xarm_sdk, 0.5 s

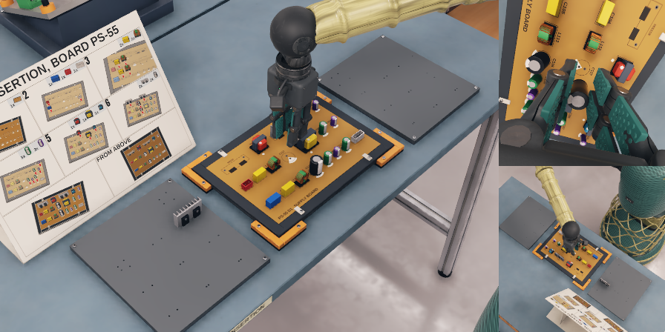R 696 -4 98, 0 0 -100, 99 17 0, 23. Camera -69 724 1102, 53 -44 -72, -63 -77 0
arm.set_servo_cartesian([696.3, -3.9, 98.1, 179.9, 0.3, 99.8])
arm.set_gripper_position(178)

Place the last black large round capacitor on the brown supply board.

arm.set_servo_cartesian([694.9, 9.7, 65.8, 180.2, 0.0, 95.1])
arm.set_gripper_position(0)
